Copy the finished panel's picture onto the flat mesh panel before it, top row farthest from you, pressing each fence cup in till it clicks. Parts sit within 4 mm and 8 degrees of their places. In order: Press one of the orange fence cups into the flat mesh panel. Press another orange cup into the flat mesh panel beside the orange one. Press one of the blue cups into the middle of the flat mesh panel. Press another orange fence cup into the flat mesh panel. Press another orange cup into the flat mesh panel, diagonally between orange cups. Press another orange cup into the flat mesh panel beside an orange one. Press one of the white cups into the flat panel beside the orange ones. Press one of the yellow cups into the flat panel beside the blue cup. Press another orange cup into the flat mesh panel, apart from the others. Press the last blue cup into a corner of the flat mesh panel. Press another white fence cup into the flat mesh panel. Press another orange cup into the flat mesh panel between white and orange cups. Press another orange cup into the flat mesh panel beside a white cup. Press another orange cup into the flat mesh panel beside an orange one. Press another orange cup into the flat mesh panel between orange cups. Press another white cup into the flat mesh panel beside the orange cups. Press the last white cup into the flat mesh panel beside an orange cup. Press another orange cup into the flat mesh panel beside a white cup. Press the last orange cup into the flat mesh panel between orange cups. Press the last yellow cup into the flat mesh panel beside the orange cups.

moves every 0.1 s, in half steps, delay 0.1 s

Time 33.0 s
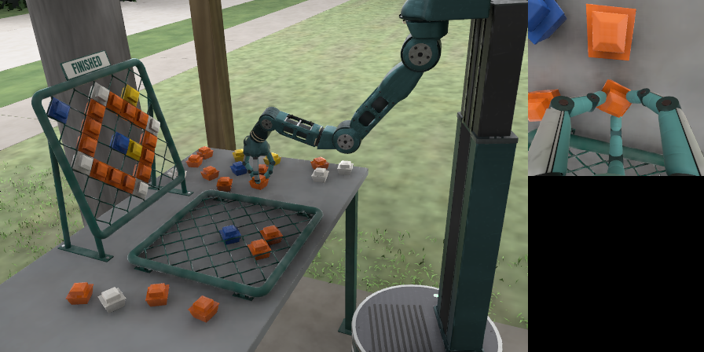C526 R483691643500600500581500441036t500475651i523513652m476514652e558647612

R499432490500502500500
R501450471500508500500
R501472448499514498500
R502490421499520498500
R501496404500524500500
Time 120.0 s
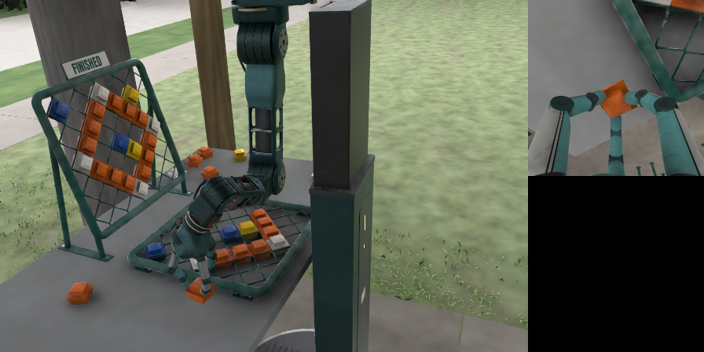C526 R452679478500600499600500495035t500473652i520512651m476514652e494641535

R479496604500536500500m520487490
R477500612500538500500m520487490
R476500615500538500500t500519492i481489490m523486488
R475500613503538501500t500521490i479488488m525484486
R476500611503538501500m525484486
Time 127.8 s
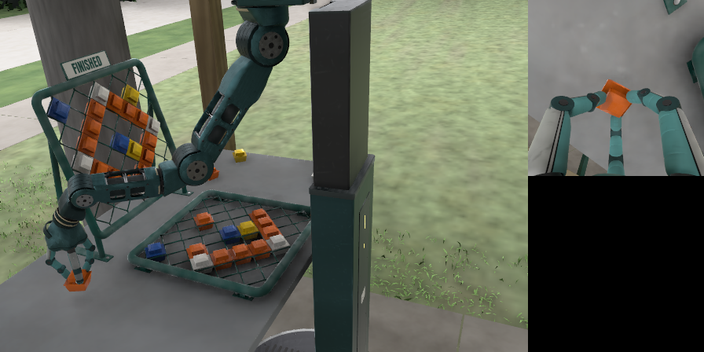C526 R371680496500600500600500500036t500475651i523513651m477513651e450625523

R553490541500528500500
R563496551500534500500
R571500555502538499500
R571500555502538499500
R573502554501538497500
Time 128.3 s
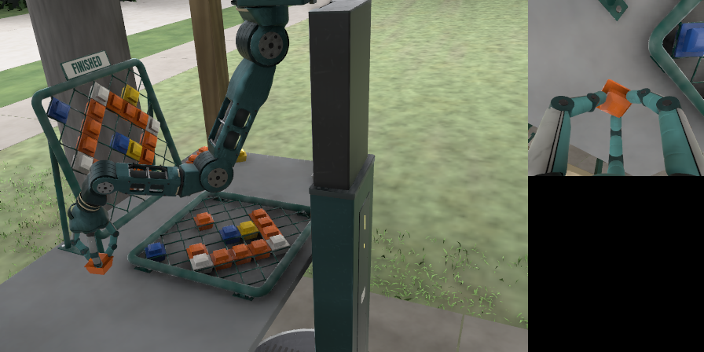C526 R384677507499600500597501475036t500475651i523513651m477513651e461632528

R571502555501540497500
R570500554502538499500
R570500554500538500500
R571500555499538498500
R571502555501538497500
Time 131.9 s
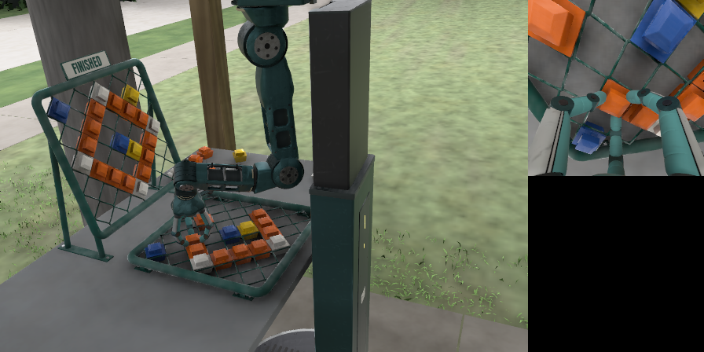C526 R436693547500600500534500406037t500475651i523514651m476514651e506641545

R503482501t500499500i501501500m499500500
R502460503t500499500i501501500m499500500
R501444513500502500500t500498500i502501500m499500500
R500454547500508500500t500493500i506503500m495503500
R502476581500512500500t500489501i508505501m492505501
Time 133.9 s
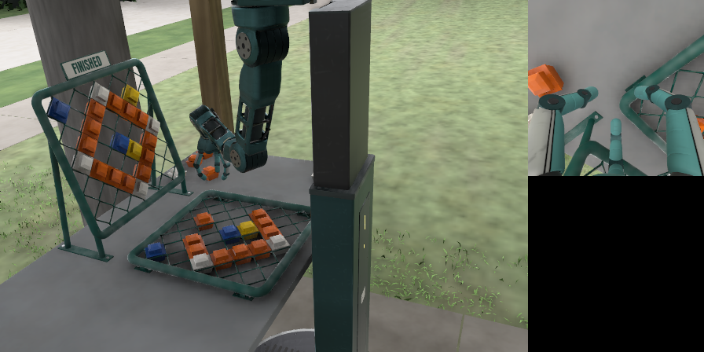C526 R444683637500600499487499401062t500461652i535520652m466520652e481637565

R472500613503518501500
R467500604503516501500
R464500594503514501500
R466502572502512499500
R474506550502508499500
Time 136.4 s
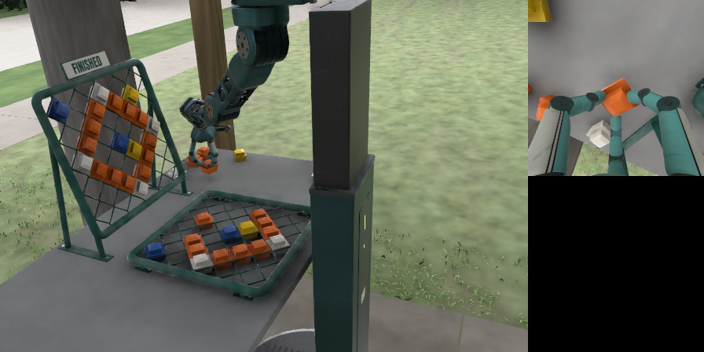C526 R433684669500600500470500405037t500474652i523513651m476514652e462611598

R500464500
R506482491501498497500
R516496472502496496500
R529498447506492494500
R541492429509488492500
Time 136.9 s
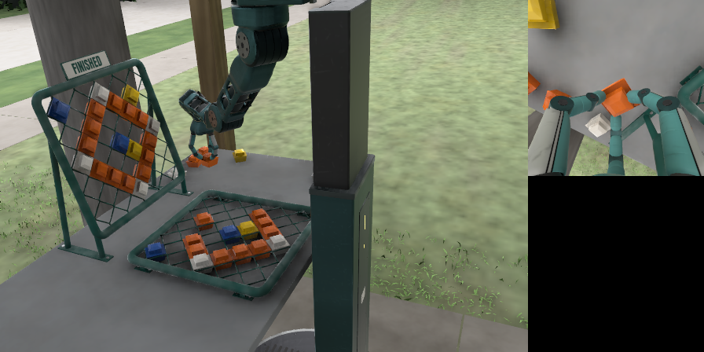C526 R436678664502600502473503404037t500474652i523513651m476514652e466620590

R545488419510484489500
R536488417508484490500
R519490416505482492500
R498496412504478495500
R483500410502474496500
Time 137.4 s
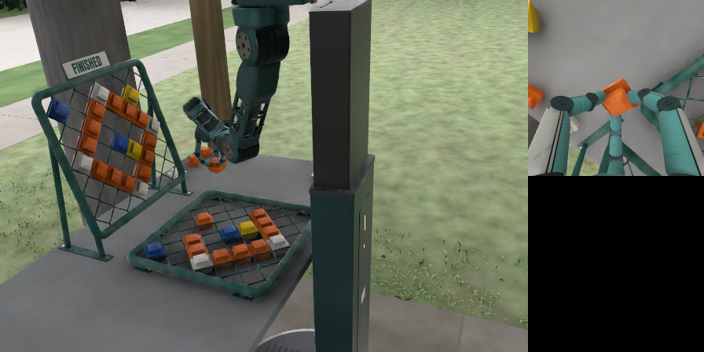C526 R443675642508599510489511401037t500474652i523513651m476514652e476635568

R474504406499474498500m525484486
R466506406497472499500i477486488m525484486
R463508403497470499500m525484486
R464508402496468500500m524484486
R468508400494468501500m524484486
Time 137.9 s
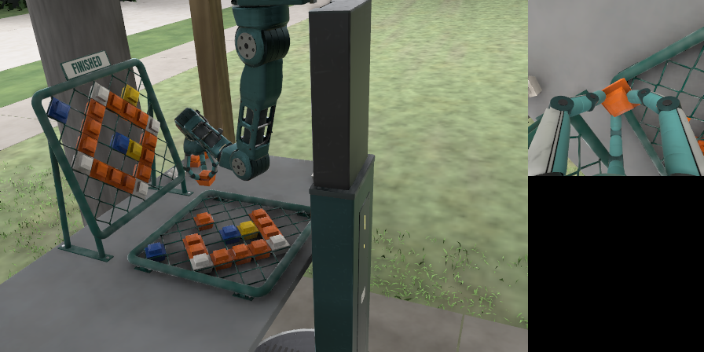C526 R436676620507599512512511401037t500474652i523513651m476514652e482639556

R471508401493468500500m524484486
R475506405495468499500m524484486
R480504412496468500500m524484486
R484504416494470501500m524484486
R489504420494472501500m524484486
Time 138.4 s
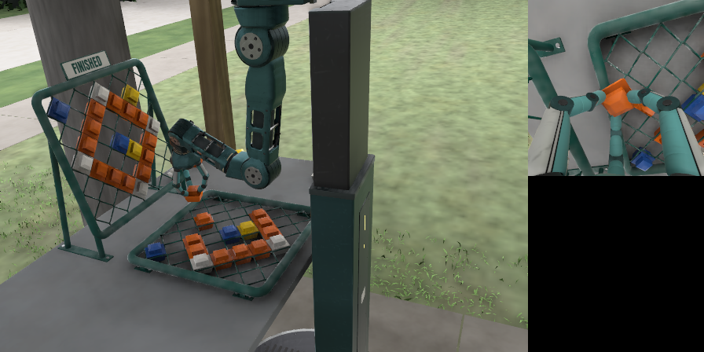C526 R429678595504599509540507409037t500474652i523513651m476514652e490641547

R494502420494472501500i477486488m524483486
R496502420492470502500i477486488m524483486
R500502423492470502500i477486488m524483486
R506502424494470501500m524483486
R509504422493470500500m524483486
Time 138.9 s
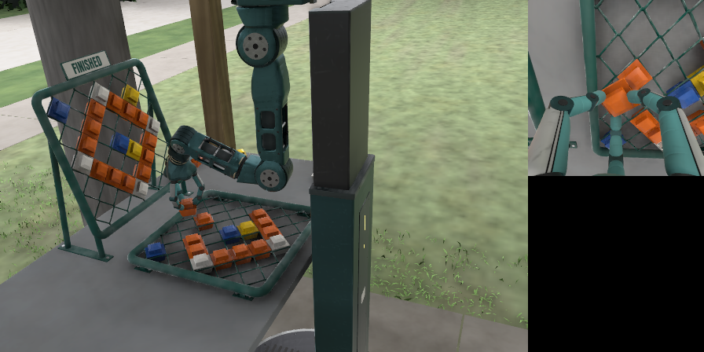C526 R428678574501600505562503422037t500474652i523513651m476514652e499641542

R510506428491472501500m524483486
R511506444493478500500m524483486
R507506465496486500500i478486489m524483486
R503510486m524483486
R501510497m524483486
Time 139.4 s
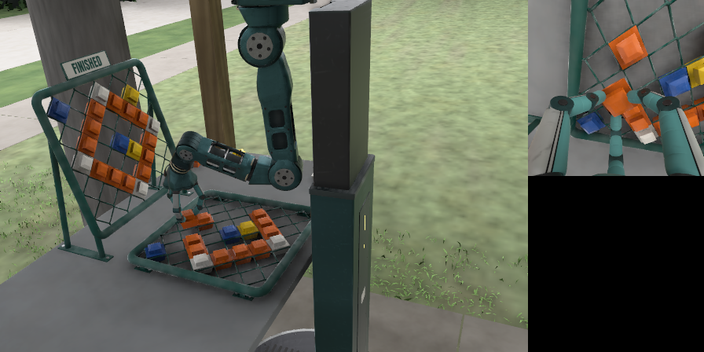C526 R430680560500600500576500436037t500474652i523513651m476514652e506640542

R500506500m524483485
R500502500i478486488m524483485
Ri478486488m524483486
Rt500520490i478486488m523483486
R500510500i478486488m523483486
R498530501500502500500i478486488m523482486
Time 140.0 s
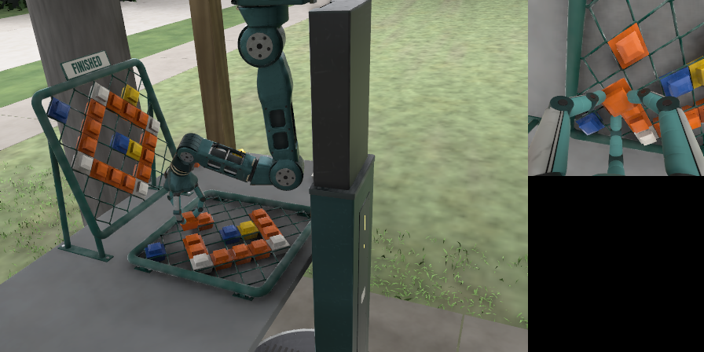C526 R430681560500600500576500435037t500474651i523513651m476514652e507640542

R498546501i478486488m523482486
R498550501i478486488m523482486
R500546500i478486488m523482486
R500542500i478486488m523482486
R500536500i478486488m523482486
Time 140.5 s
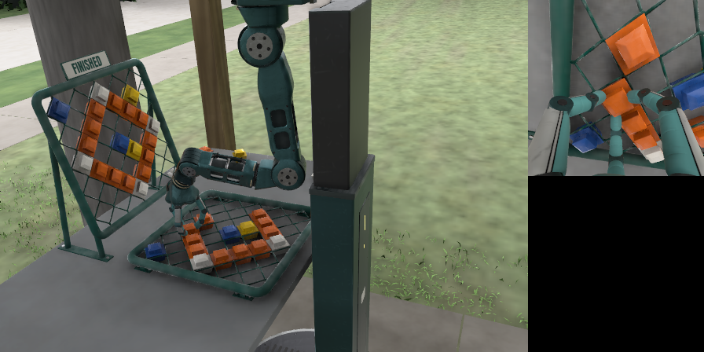C526 R430692560500600500576500435037t500474651i523513651m476514652e509640542

R500534500t500519492i476486487
R500526500
R500506500
R500494500
R500492500
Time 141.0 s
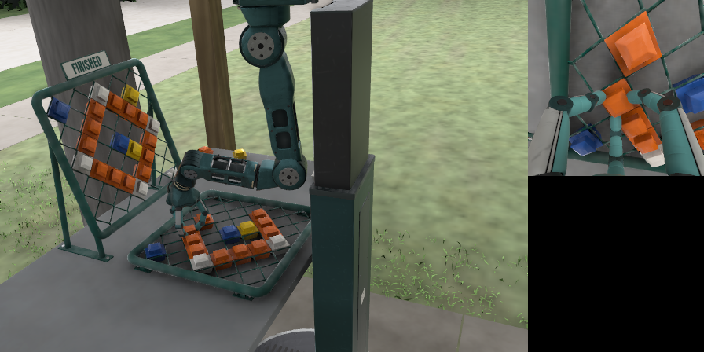C526 R430693560500600500576500435037t500474651i523513651m476514651e509640542

hold
hold
hold
R498496501t500511496i486492494m514492494
Rt500501500i499499500m501499500
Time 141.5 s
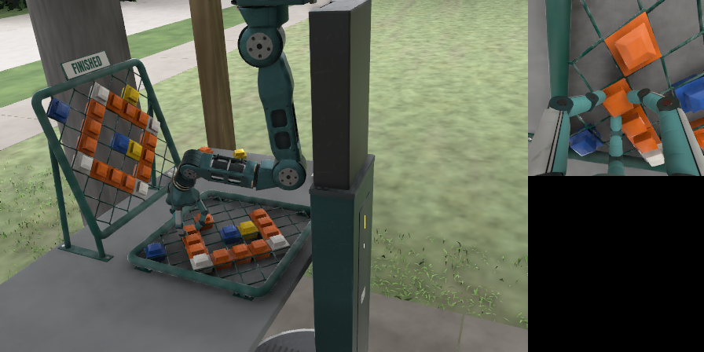C526 R430693560500600500576500435037t500473651i523513651m476514651e509640542

R498492501t500499500i501500500m499500500
R499484503t500499500i501501500m499500500
R500462504500502500500t500498499i501501499m499500499
R507446512500506500500t500497499i502501499m499501499
R521456539499514498500t500491500i507504500m493504500
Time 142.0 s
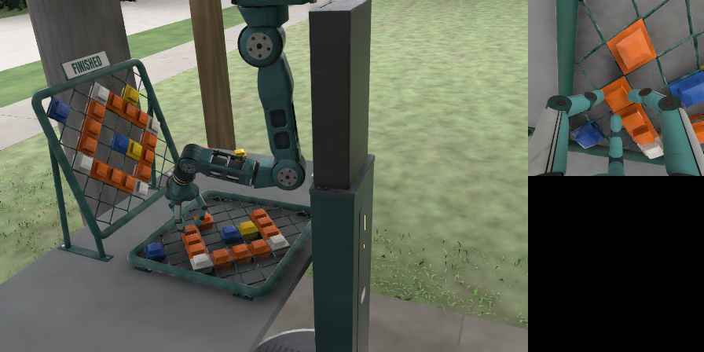C526 R430687561499600500575500434042t500471651i525515651m474515651e509640542

R539476568499524498500t500491501i508505501m492504501
R553492585500532500500t500493501
R562498591502536499500i504502501
R568500590502538499500m498501500
R571500586502538499500
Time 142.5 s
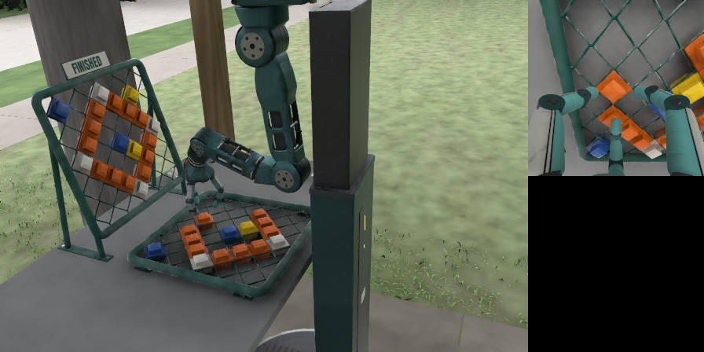C526 R442682579500600499556500417061t500461652i533519652m467519652e510640537

R577502582502538499500
R583502579502538499500
R585502575502538499500
R587500571501538497500
R590500567501538497500
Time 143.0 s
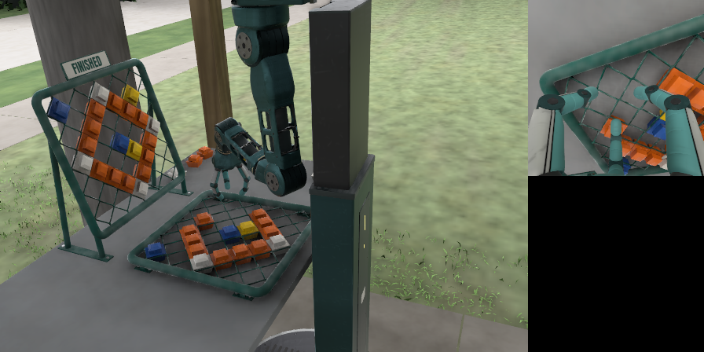C526 R463682600499600499525500403062t500461652i534520652m466520652e506640531

R591500566502538499500
R593502565502538499500
R594502562501540497500
R596500561501540497500
R597500560501538497500
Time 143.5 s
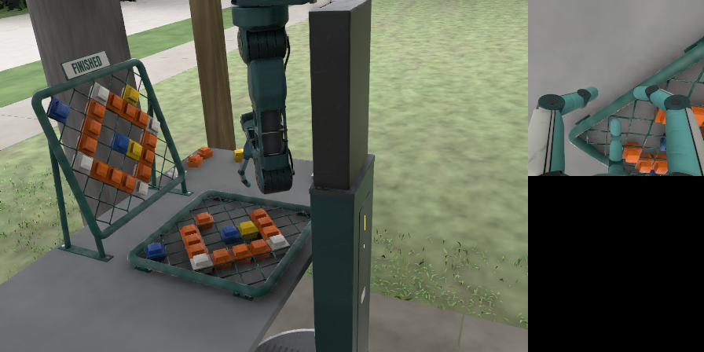C526 R486682616499600499491499400062t500461652i534520652m466520652e499641535

R596500559501538497500
R596500559502538499500
R596500559502538499500
R596500559501538497500
R595500560501538497500
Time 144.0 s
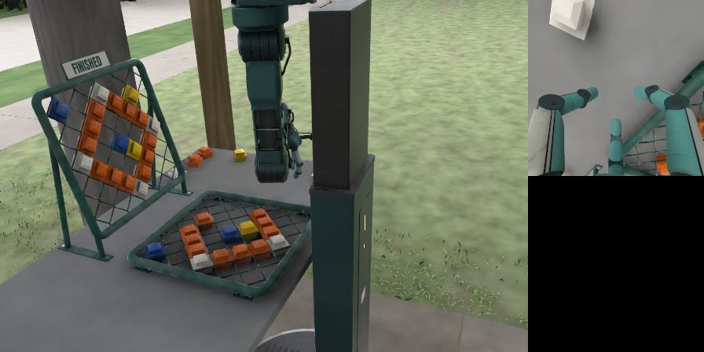C526 R514682633499600500455499411062t500461652i534520652m466520652e498640554

R591500562501538497500
R586500560501536497500
R576500557502532499500
R560502545502526499500
R543506532500518500500
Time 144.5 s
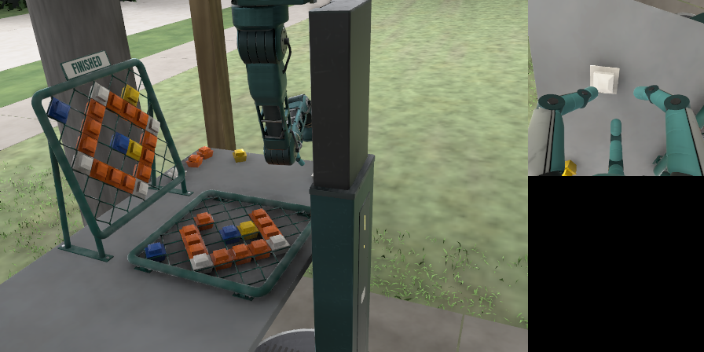C526 R534683647500600500432500427062t500461652i534520652m466520652e504636570

R522512517499510498500
R508514505
R498510501502500499500
hold
hold
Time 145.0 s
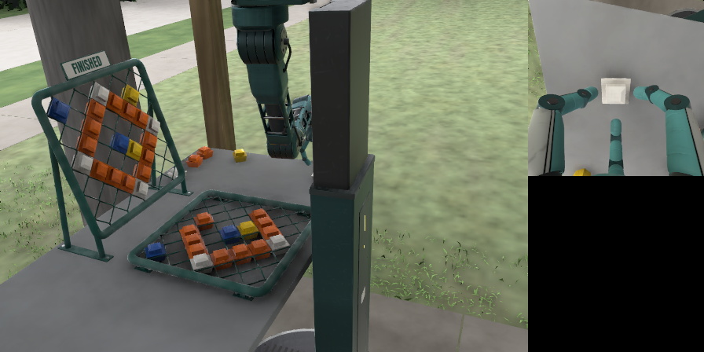C526 R538685650500600500427500432062t500461652i534520652m466520652e506634575

hold
R502522499t500502500i498499500m502499500
R503542498500502500500t500508500i493496500m507496500
R502542496t500511500i490494500m510494500
R500526500t500511500i490494500m510494500
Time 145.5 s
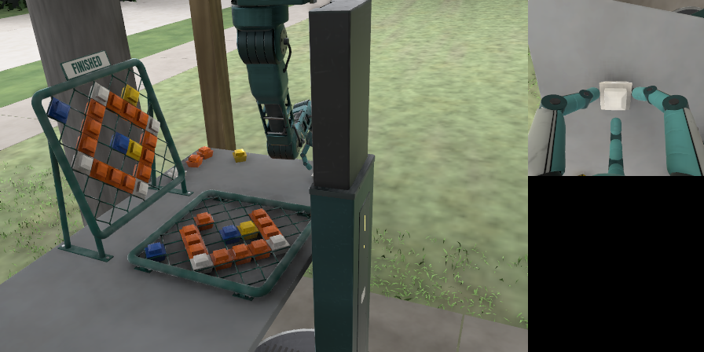C526 R538691650500600500427500432053t500466652i530517652m469518652e506634575

R500512500t500510500i491495500m510494500
Rt500505498i493496497m506496497
R499506498t500512495i483490492m514492493
R498502501t500520490i474485485m522487487
R497478499
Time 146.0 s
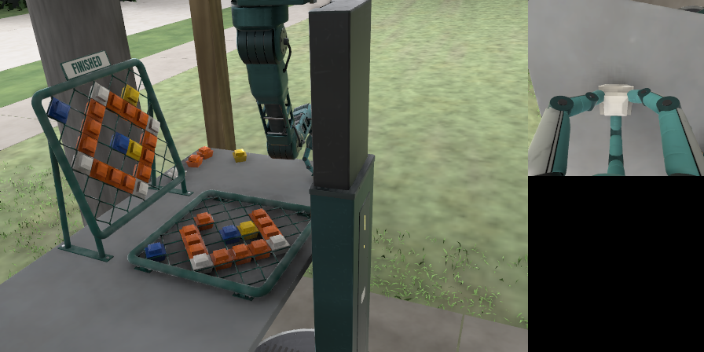C526 R539693650500600500426500432036t500473652i524514652m478512651e506634575

R497450499
R496434498i475485486m520489489
R491434494
R475450482500496500500
R455472469500492500500
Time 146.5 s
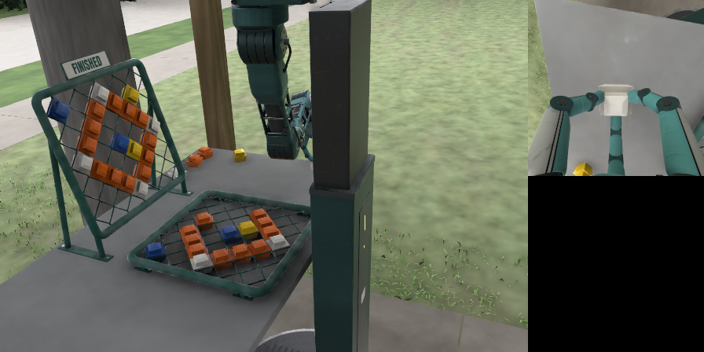C526 R537679649500600500427500432035t500473652i524514652m479512651e506634575

R432490453498488501500
R416496443498486501500
R412500439500486500500
R412500439500486500500
R412502439498484501500
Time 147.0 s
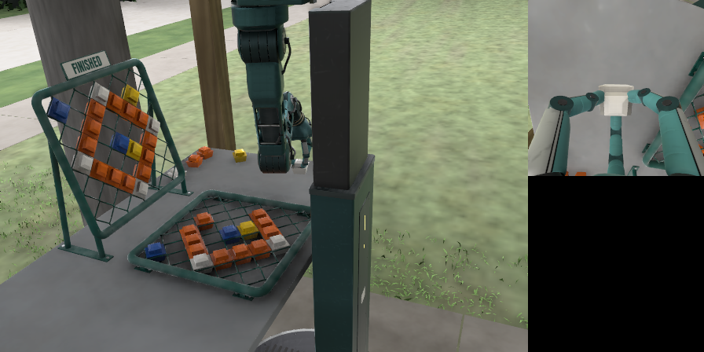C526 R516677634501600501436501423035t500473652i524514652m479512651e498640558

R409502438498484501500
R409502438498486501500i475484486
R409500438498486501500i475484486m519489490
R412500439498484501500i475484486
R412500439499484503500i476484486
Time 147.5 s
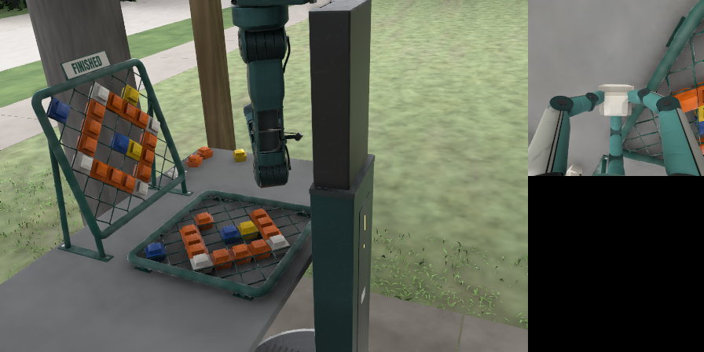C526 R494677620501600500446501416035t500473652i524514652m479512651e496641545

R410500440499486503500i476484486
R410502440498486501500i476484486
R410502440498484501500i476484486
R409500438498484501500i476484486
R410500440499486503500i476483486
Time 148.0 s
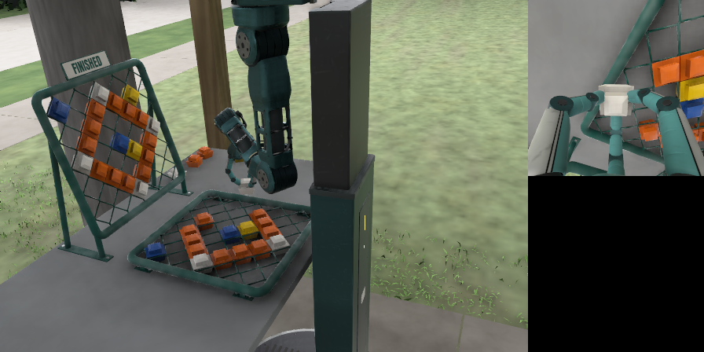C526 R471677604501600500458501409035t500473652i524514652m479512651e500641537

R408500441499486503500i476483486
R408502441498486501500i476483486
R407500439498484501500i476483486
R409500438498484501500i476483486
R408500441498486501500i476483486
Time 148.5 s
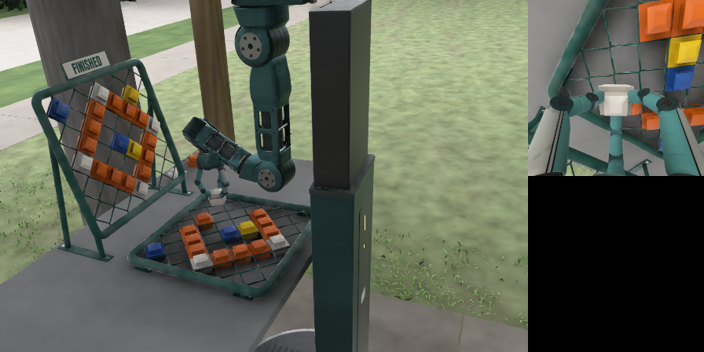C526 R448677588501600501471501404035t500473652i524514652m479512651e499641542

R412500443498486501500i476483486
R420502448498486501500i476483486
R437504458498490501500i476483486
R456510470498494501500i476483486
R476516484498496501500i476483486
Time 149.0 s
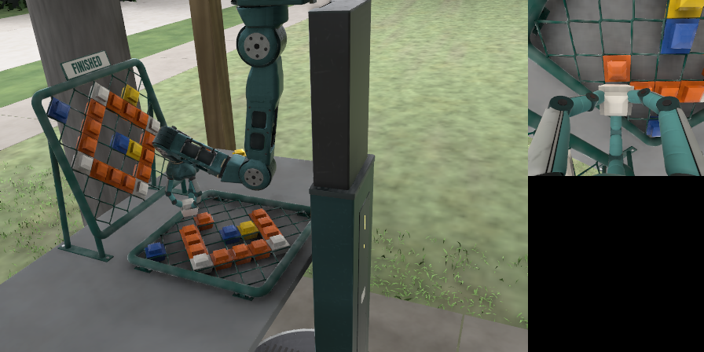C526 R429678575501600501481501402035t500473652i524514652m479512651e488641545

R492518495t500520491i476482486
R500512500i476482486
Ri476482486
Ri476482486
Ri476482486
R500504500i476482486
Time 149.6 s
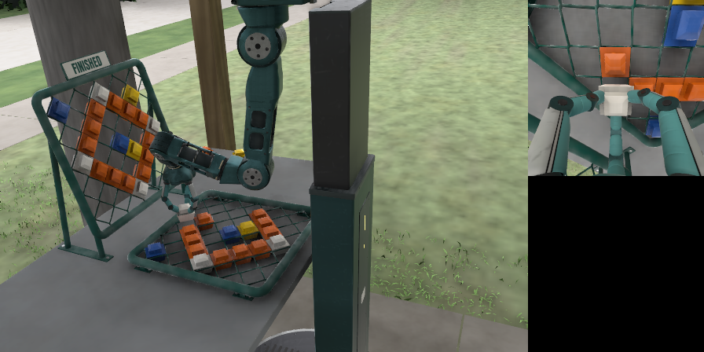C526 R427681573500600500482500402035t500474652i524514652m479512651e486640545

R500520500i477482486
R498540501i477482486m518490491
R498548501500498500500i477482486
R500548500i477482486
R501546502i476482485
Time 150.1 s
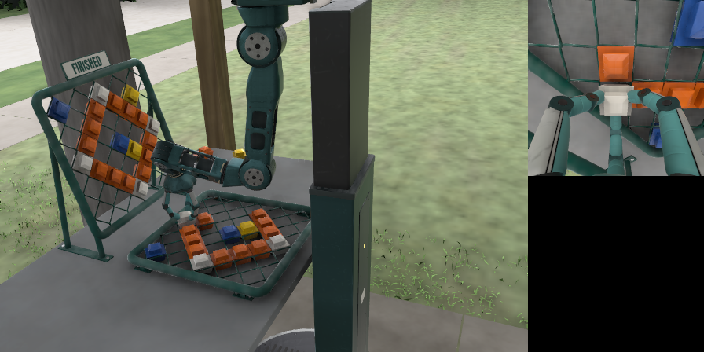C526 R427690573500600500483500401035t500474652i524514652m479512651e488641545

R503540501i476481485
R503530501i477482486
R503532501t500518492m521488488
R503514501
R503496501
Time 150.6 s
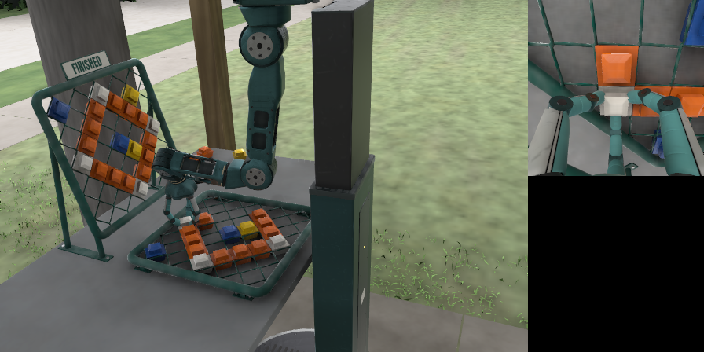C526 R426693574500600500483500401035t500474651i523514651m479512651e487640545

R503492501
hold
hold
R503494501t500514494i481489491m516491492
R503496501t500505499i493496498m506497498
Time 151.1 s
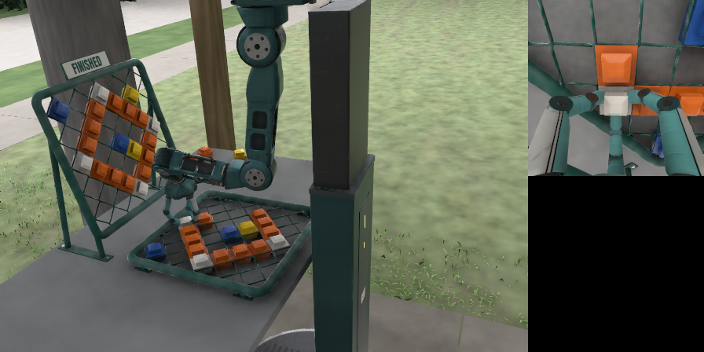C526 R426693573500600500483500401035t500473651i523514651m479512651e488641545

R503492501t500499500i501500500m499500500
R503482501i501501500
R503460501t500499499i501501499m499501499
R503442501501500502500t500498499i501501499m499501499
R504448500502502508500t500493500i506503500m493504500
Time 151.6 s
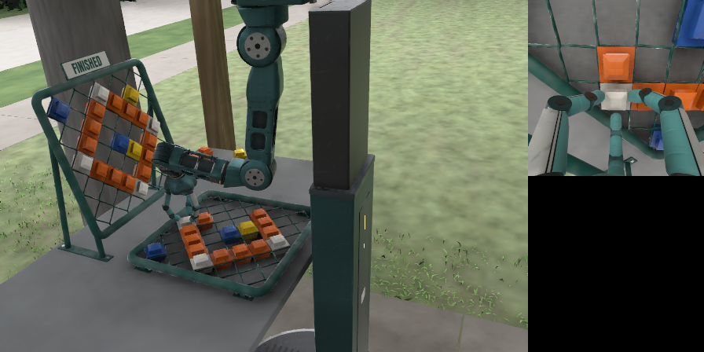C526 R427687574500600500483500401039t500471651i525515651m477513651e488641545

R507462500506502513500t500491501i508505501m490506501
R514460501510504520500t500492501i507504501m491505502
R517452501511506526500t500495501
R517458501510504524500m497502501
R513468502509504518500i501501500
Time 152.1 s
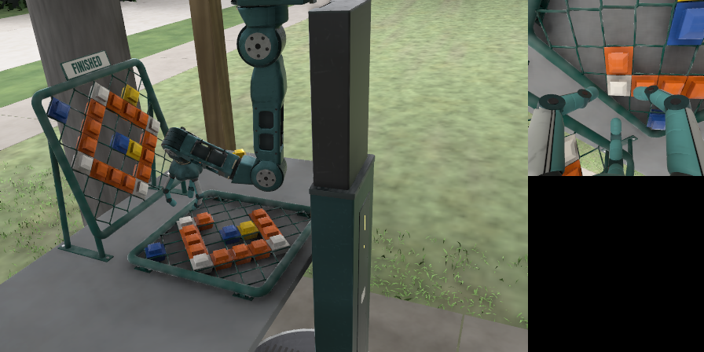C526 R430674574482598508479504402061t500461652i533519652m467519652e498641543

R505484501505502509500
R501496502502500503500
hold
R500500500
hold
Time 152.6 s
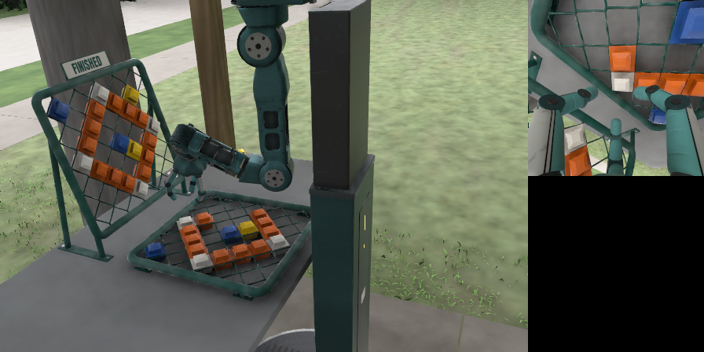C526 R430672574478597511478506403062t500461652i534520652m466520653e500641542

B497500495
B491500486
B483500474
B476501464
B470501454
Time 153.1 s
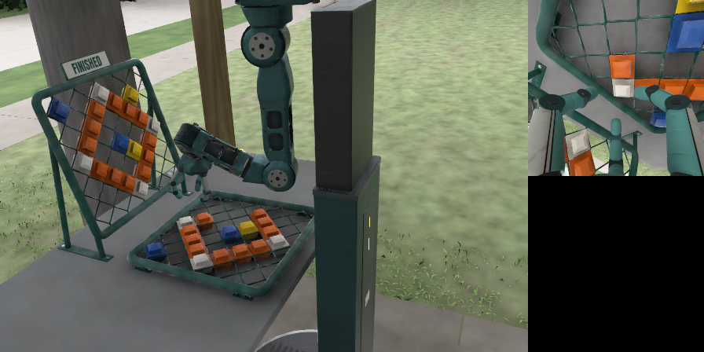C526 R436672577478597512474506404062t500461652i534520652m466520653e504641542

R506498501 B464502446
B459502438
R500500500500502500500 B455503432
B451503426
B448504422
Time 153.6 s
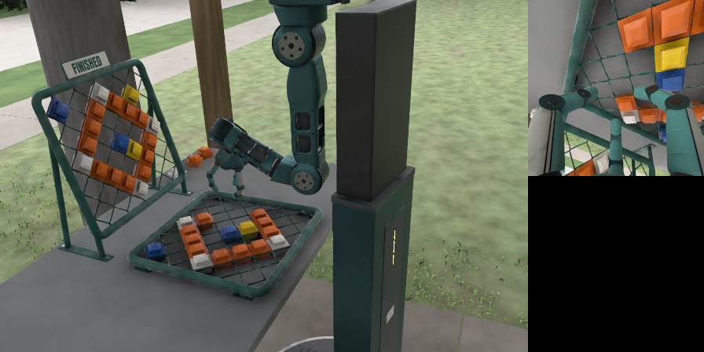C526 R465672583481597516453506412062t500461652i534520652m466520653e522641535

B446504419
B445504417
R501500498 B444505417
B445505417
B446504420
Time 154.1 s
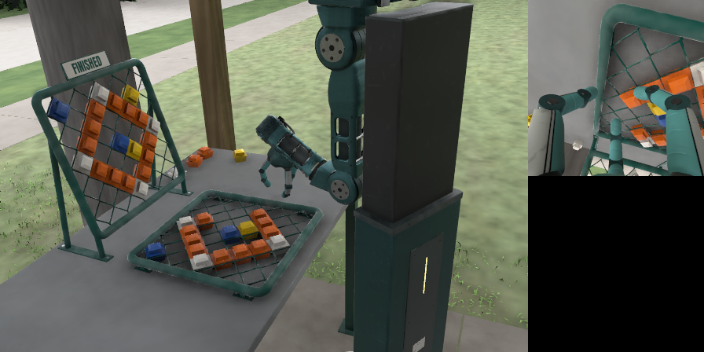C526 R507672581487597521429505430062t500461652i534520652m466520653e545641519

B450504426
B453504429
B457503435
B461503444
R498500502 B467502452
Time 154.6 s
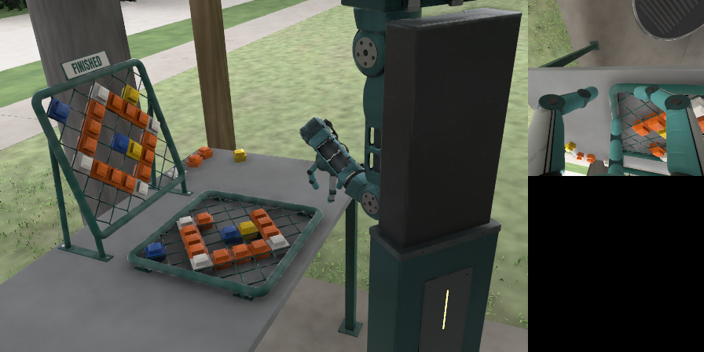C526 R540672569493597524413505451062t500461652i534520652m466520653e562641498

B473502460
R496500501 B479501471
B486501480
B494501490
R498502504500498500500 B501501492
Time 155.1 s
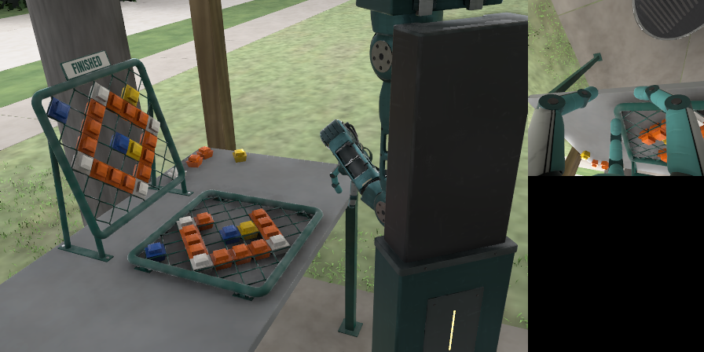C526 R554672560496597525408506461062t500461652i534520652m466520653e569641486

B507501488
B514501478
B521500467
R502500502 B528500456
B534499447
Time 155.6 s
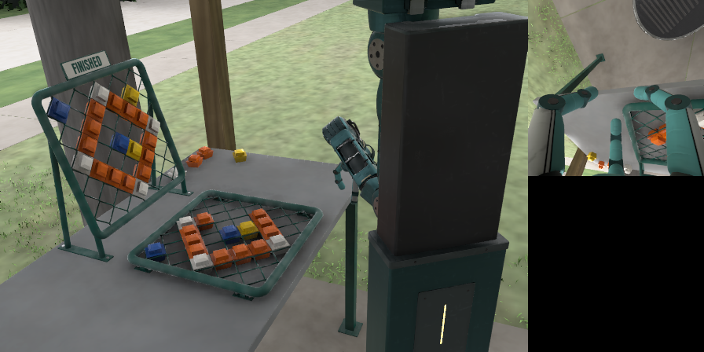C526 R557672568497597525406506466062t500461652i534520652m466520653e568641491

B539498440
B544497432
R502502502 B549497427
R502502502500502500500 B553496422
B557495417
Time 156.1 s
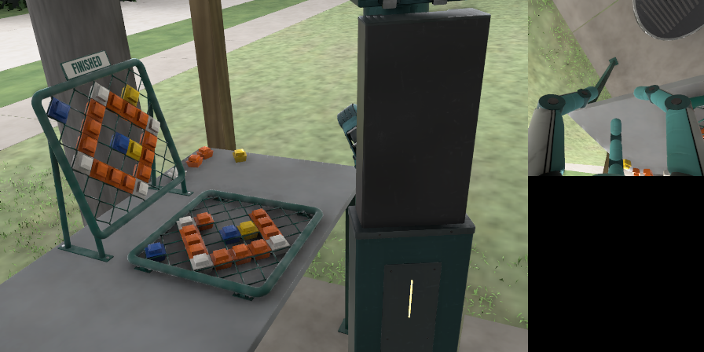C526 R578672593503597525401506489062t500461652i534520652m466520653e571641517

B560495413
R502500501 B562494413
B563494412
B564494412
B563494414
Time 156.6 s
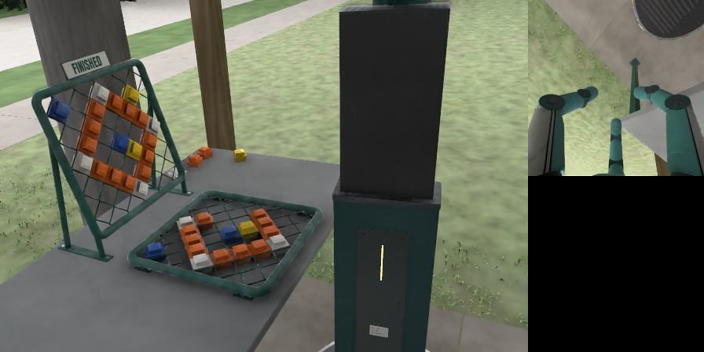C526 R609672615510597523402506517062t500461652i534520652m466520653e579641541

B562494415
B560494418
B558494423
B555495428
B551495435
